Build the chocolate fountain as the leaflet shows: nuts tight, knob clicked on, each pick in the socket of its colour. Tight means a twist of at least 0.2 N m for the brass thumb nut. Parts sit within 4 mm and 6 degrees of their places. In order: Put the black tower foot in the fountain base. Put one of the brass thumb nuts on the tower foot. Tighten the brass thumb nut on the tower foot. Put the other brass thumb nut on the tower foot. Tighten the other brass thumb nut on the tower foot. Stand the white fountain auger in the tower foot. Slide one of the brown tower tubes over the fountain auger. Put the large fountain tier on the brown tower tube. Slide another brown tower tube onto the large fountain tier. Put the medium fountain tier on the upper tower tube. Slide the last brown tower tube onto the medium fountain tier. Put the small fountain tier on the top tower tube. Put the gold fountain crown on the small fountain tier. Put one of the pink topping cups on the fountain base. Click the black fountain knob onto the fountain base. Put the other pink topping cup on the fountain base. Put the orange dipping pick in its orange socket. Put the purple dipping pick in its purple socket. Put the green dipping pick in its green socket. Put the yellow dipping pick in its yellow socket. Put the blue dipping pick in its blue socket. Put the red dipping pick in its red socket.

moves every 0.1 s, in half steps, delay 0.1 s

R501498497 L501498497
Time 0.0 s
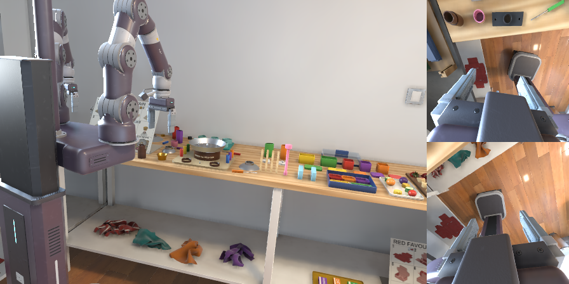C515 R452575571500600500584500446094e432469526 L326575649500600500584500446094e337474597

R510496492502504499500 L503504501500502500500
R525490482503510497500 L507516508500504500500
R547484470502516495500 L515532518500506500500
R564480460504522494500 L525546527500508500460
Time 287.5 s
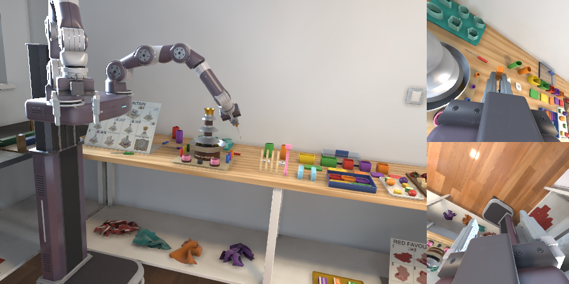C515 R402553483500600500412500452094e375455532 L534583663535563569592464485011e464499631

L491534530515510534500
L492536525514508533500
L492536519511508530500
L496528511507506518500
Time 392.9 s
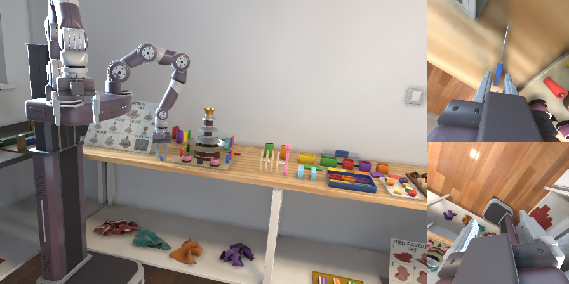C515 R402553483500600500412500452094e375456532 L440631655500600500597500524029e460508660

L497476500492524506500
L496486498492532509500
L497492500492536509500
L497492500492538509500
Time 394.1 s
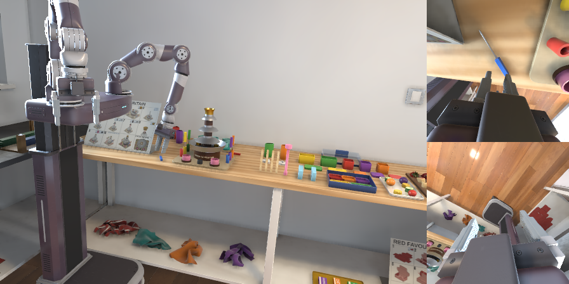C515 R402553483500600500412500452094e375456532 L438624654478597493586516452029e460500662

L496492501493538511500
L496492501493536511500
L496492501495536509500
L496490501495536509500
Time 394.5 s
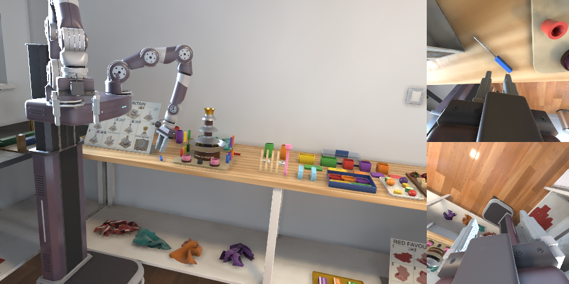C515 R402553483500600500412500452094e375456532 L437622654469595496568520430029e463499660

L496490501495536509500
L496492501495536509500
L497492503495538509500
L497490503496538511500
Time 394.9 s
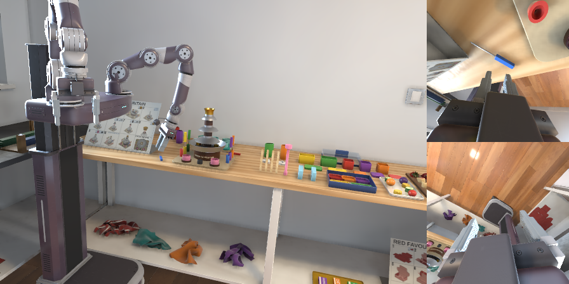C515 R402553483500600500412500452094e375456532 L437621655462592502545520413029e464499656

L497490503498536510500
L497492503496536508500
L498492501496538508500
L498492501498538510500
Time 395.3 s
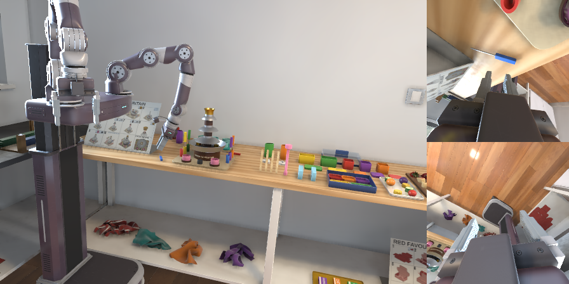C515 R402553483500600500412500452094e375456532 L437619655457590510519520404029e465498651

L498492501498536510500
L498492501496536511500
L498494501499536511500
L500498500499538511500
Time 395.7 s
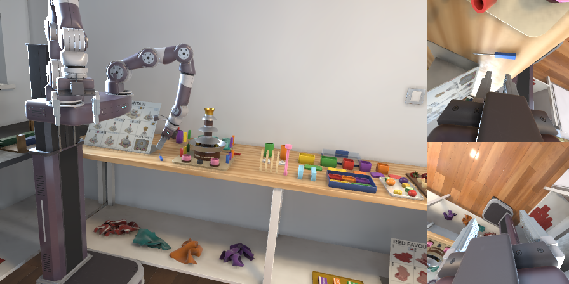C515 R402553483500600500412500452094e375456532 L437618655455587519494518402029e466499645

L500500500499538511500
L500502500499536511500
L500504500499536508500
L500504500499538508500
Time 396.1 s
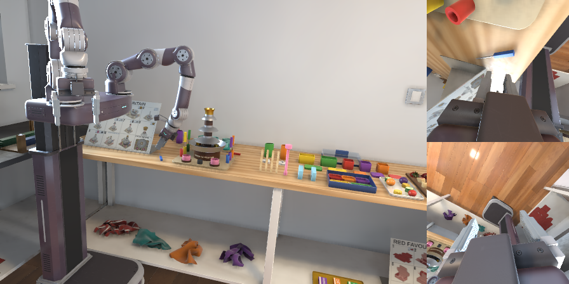C515 R402553483500600500412500452094e375456532 L437618655455583532463516408029e466501638

L500502503500538510500
L501502504500536510500
L501504504500536510500
L500506503502536512500
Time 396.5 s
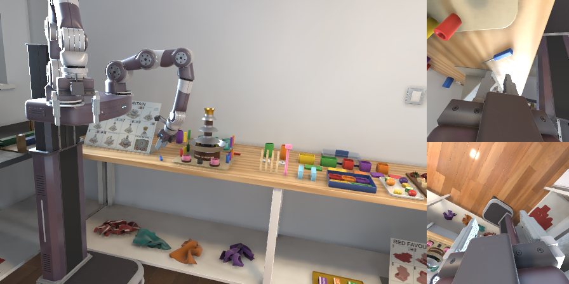C515 R402553483500600500412500452094e375456532 L438619655459580544439512422029e466504630

L501506502503538510500
L503504503502538509500
L503504503502536509500
L501504504503536510500
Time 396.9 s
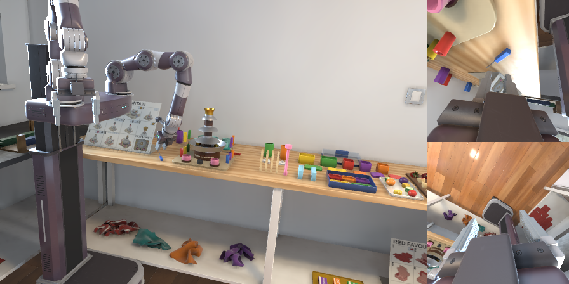C515 R402553483500600500412500452094e375456532 L438620656467576555419507441029e465507623

L503504503503538510500
L504504505505536509500
L503506503505534509500
Re500502500 L503508503503530507500e500524469
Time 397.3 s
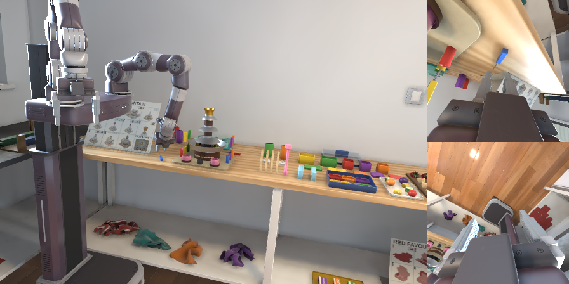C515 R402553483500600500412500452094e375456532 L439621656477572565406502465029e463511616

L500510503503518503500
L497512503501506502500
L498508501
hold
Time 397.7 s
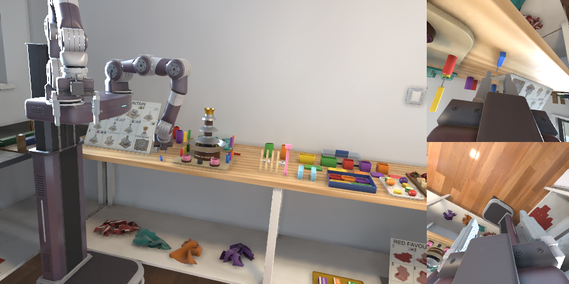C515 R402554483500600500412500452094e375456532 L439624657482571569403500475029e463516611

hold
hold
L497510503
L497522503
L497530503499502498500
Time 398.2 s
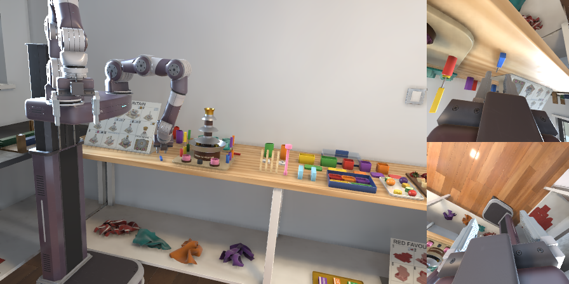C515 R402553483500600500412500452094e375456532 L439624657482571568403500475029e464517611

L497530500
L497524500
L498516501
L498508501500500500500
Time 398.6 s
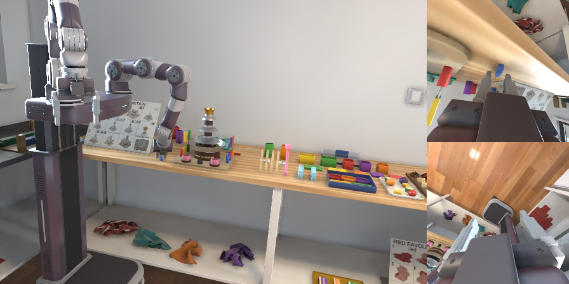C515 R402553483500600500412500452094e375456532 L439630657483571568403500476029e463523611

hold
hold
L498498501500500500479
hold
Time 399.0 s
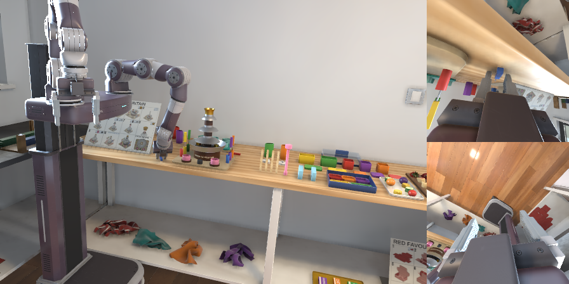C515 R402553483500600500412500452094e375456532 L439632657483571569403500476029e463524611

hold
hold
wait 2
L498488501
L498476501500498497500
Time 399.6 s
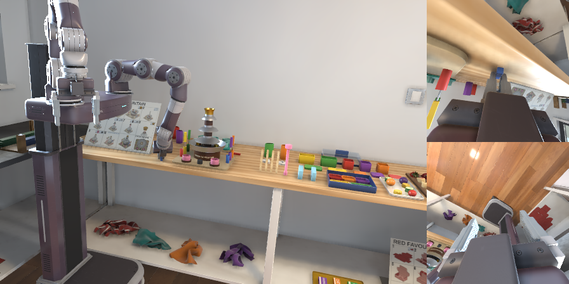C515 R402553483500600500412500452094e375456532 L439631657483571569403500476011e463524611

L502462496498494494500
L507452489496490488500
L515448477492484481500
L525448467488480476500
